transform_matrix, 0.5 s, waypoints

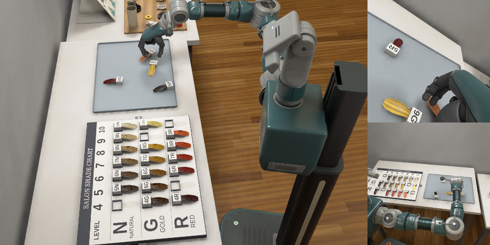R 535 -418 65, 0 0 -100, 100 0 0, 35, tips 15 22 124, 24 72 125, 6 72 125, -10 40 66, -22 39 59. Base. Camera 210 867 1070, 11 -68 -73, -99 -15 0
matrix: 0.003 1.000 0.001 0.535 1.000 -0.003 0.002 -0.418 0.002 0.001 -1.000 0.065; gripper: 0.035; thumb: 0.015 0.022 0.124; index: 0.024 0.072 0.125; middle: 0.006 0.072 0.125; ring: -0.010 0.040 0.066; little: -0.022 0.039 0.059
base: 0.000 0.000 0.000

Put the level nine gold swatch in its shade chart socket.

matrix: 0.003 1.000 0.001 0.533 1.000 -0.003 0.002 -0.418 0.002 0.001 -1.000 0.029; gripper: 0.028; thumb: 0.015 0.027 0.124; index: 0.024 0.068 0.125; middle: 0.006 0.067 0.125; ring: -0.010 0.040 0.065; little: -0.021 0.039 0.059
